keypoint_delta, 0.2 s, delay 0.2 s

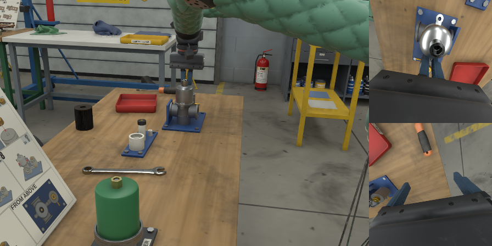R 35 306 1536, 0 100 0, 30 0 95, 110. L 16 350 1230, 0 100 0, -99 0 16, 8. Camera 467, 1 36 93, 100 -2 0

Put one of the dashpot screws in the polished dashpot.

R500500500500500500500500500 L499506499507500499492500501
